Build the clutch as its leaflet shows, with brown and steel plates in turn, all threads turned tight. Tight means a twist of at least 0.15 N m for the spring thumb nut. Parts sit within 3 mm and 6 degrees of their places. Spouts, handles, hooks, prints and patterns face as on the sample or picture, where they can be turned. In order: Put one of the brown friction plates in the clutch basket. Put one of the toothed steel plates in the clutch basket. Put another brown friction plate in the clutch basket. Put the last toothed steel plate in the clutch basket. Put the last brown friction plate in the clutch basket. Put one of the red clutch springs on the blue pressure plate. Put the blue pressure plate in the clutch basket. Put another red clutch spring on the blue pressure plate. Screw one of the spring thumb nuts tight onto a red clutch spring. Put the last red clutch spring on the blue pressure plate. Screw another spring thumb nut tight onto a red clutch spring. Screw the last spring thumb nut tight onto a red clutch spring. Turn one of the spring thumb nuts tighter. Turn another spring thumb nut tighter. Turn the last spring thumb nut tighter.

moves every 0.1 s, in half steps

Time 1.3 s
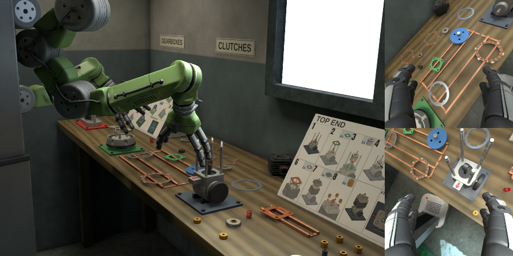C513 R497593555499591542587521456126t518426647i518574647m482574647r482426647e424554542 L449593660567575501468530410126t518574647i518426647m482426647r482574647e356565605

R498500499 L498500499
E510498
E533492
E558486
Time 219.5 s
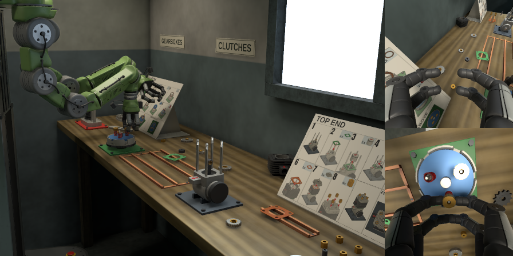C513 R433621722500600500466500594014t520486630i518516630m482505629r482495629e384581668 L462590760568559457447500415028t519522631i518478630m482478631r482521630e355575749

R500496492500542500500
R499498494500542500500
R499498494500538500500
R499496496500524500500
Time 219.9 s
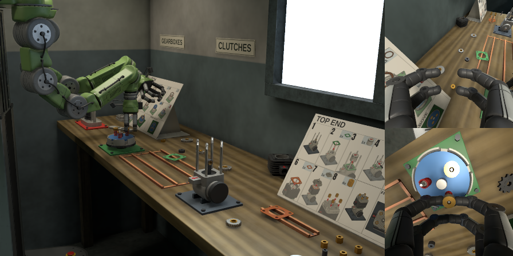C513 R434621721500600500491500600014t520486630i518516630m482505629r482495629e384582667 L462590760568559457447500415028t519522631i518478630m482478631r482521630e355575749

Rt498520486i501470479
R498498500500504500500i501470479
Ri501470479
Ri501470479
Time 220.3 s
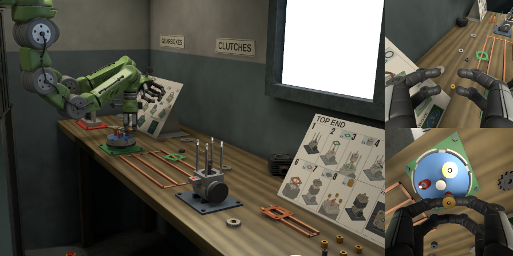C513 R433621721500600500494500600014t517485629i518516630m482505629r482495629e383582667 L462590760569559457447500415028t519522631i518478630m482478631r482521630e355575749

Rt501516490i501476485m500478483r500522483
Rt501506497i500491496m500491495r500509495
Rt500499500i500499500m500499500r500501500
R500498498t500499499i500501500m500501500r500499500
Rt500499500i500501500m500502500r500499500
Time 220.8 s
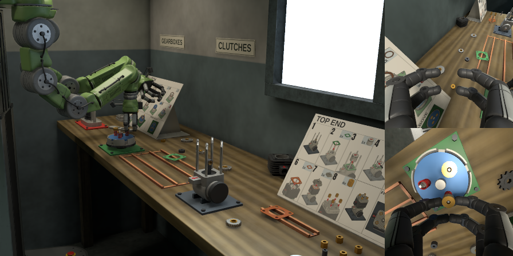C513 R434620721500600500494500600019t517483630i518517631m482507630r482493630e384582667 L462590760569559457447500415028t519522631i518478630m482478631r482521630e355575749

Rt500498500i500502499m500502499r500498499
Rt500495500i500505499m500506499r500494499
Rt501491501i500507499m500513500r500486500
Rt501493501i500505500m500513501
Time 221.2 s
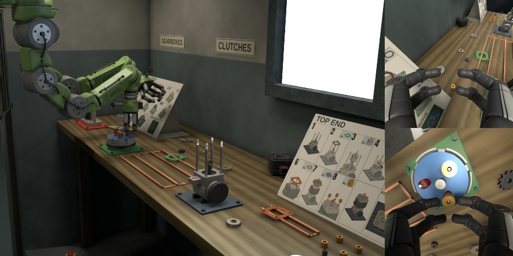C513 R434620721500600500494500600031t517476631i518523630m482515630r482485630e384582667 L462590760568559457447500415028t519522631i518478630m482478631r482521630e355575749

Rt501498500i500501501
Rt501502500
Rt500504499r500498500
Ri500499500
Rt500501500
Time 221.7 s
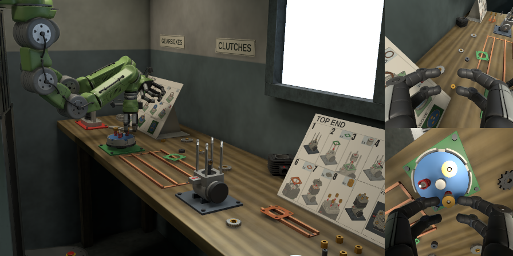C513 R434620721500600500494500600029t518478630i518522631m482521630r482478630e384582667 L462590760568559457447500415028t519522631i518478630m482478631r482521630e355575749

hold
hold
R498480500 L498506485515510498500
R501460496500498498500 L497514470531522493500
R509442480495486495500 L495522453548538489500
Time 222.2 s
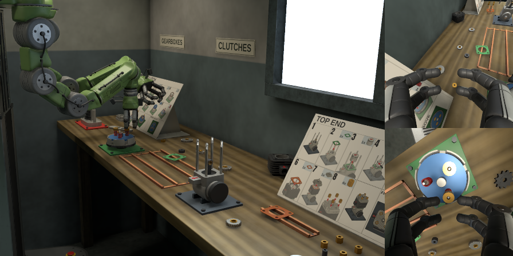C513 R434615721501600500492500600029t518478631i518522631m482521630r482478630e384580668 L462592757566563459439513422028t519522631i518478630m482478631r482521630e355575748

R522436460490470491500 L495526443559548488500
R538440437482450489500 L495530437561554488500
R549450417477434486500 L497530435560556490500
R556454407470424487500 L497532437558560492500
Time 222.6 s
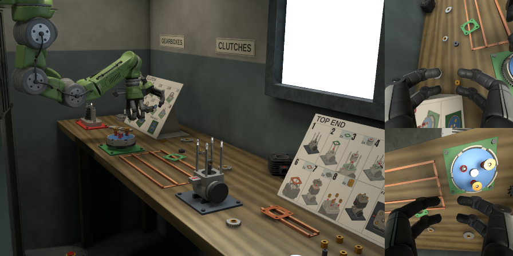C513 R443604707511599489456515589029t518478631i518522631m482521630r482478630e384571665 L461599744557575465418545464028t519522631i518478630m482478631r482521630e356577745

R558456407466424488500 L497530437557562493500
R558456407463426491500 L494532439555564495500
R558456407461426492500 L496530441551566494500
R558456407458428496500 L497530446548568495500
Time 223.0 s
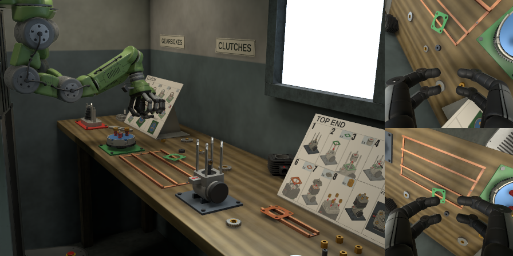C513 R454596689525594476423534554029t518478631i518522631m482521630r482478630e382564660 L460605734546584471416552516028t519522631i518478630m482478631r482521630e359578742

R558458407453430499500 L499530452546570497500
R558458407451432500500 L503530464543572500500
R560458408448432504500 L504532474541574502500
R560456408447436506500e504508484 L508530485539574501500e524494494
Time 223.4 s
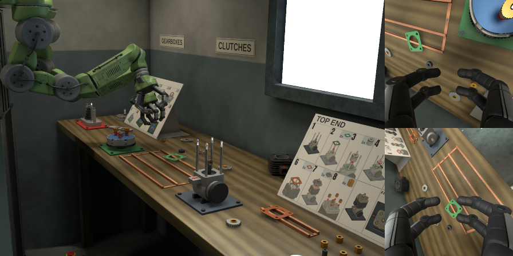C513 R468586668541582460409541491029t518478631i518522631m482521630r482478630e381562656 L461613726532592479444536574028t519522631i518478630m482478631r482521630e366578739

R558458407444438509500 L509530496536576503500
R557458409442442510500 L513530507533578506500
R554460412442446510500 L516528518531578508500
R550464424448454512500 L518530529527578507500
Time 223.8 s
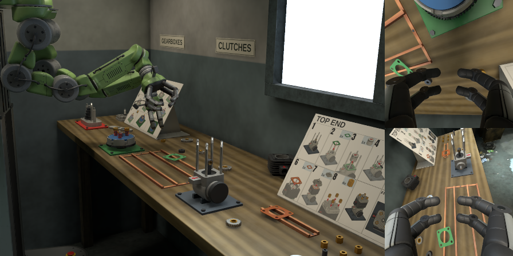C513 R480577649552568449420520444029t518478631i518522631m482521630r482478630e382563652 L464620728519597487493514599028t519522631i518478630m482478631r482521630e375575737

R540468436454462509500 L520530538525580508500
R530476452463472507500 L521530548522580510500
R521484466474482506500 L524526555520576511500
R511490482485490502500 L522522553516568510500
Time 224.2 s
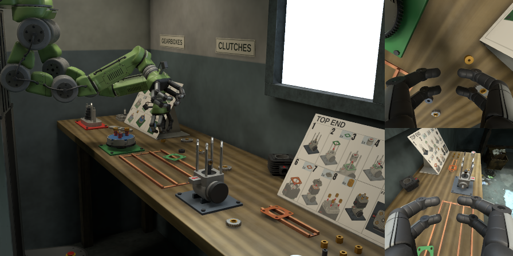C513 R487573639558560444430500428029t518478631i518522631m482521630r482478630e382563650 L468626738506600495546502589028t519522631i518478630m482478631r482521630e386572739

L517520547512558509500
L512514534508544508500
L506508524505530505500
L503504513504516501500
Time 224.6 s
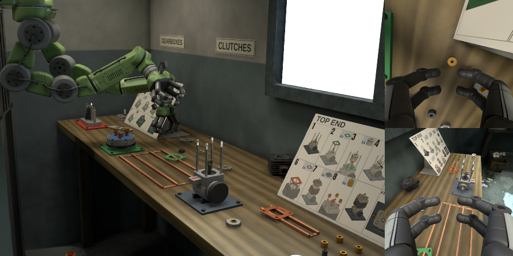C513 R487572639558559444431500428029t518478631i518522631m482521630r482478630e382563650 L471629745500600499569501572028t519522631i518478630m482478631r482521630e393568741

hold
hold
hold
hold
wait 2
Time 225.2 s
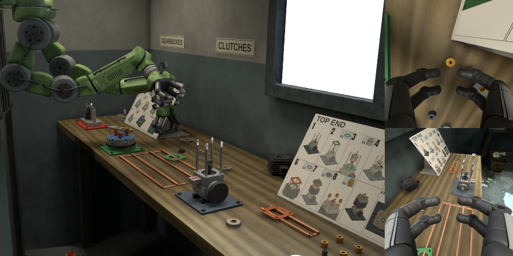C513 R487572639559559444431500428029t518478631i518522631m482521630r482478630e382563650 L471630745500600500570500572028t519522631i518478630m482478631r482521630e394569741

R498498501 L498498501
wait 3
L495518505
L494538509
R498500501 L494546509
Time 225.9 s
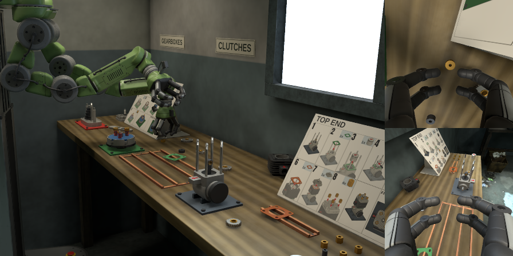C513 R487572639559559444431500428029t518478631i518522631m482521630r482478630e382563650 L470633746500600500570500572028t519522631i518478630m482478631r482521630e393570742

L496538507
L497530503
L498522500
R496498499 L498512500
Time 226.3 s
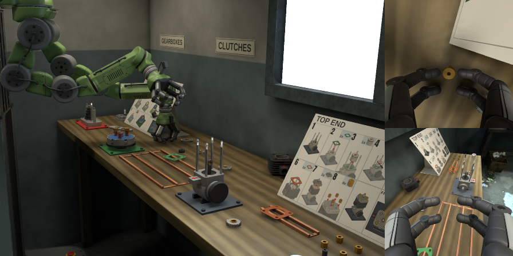C513 R487573640559559444431500428029t518478631i518522631m482521630r482478630e382563650 L470640747500600500570500572028t519522631i518478630m482478631r482521630e393571742

hold
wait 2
Lt500498500i500502500m500502500r500498500
Lt500496500i500504500m500505500r500495500
Lt500496500
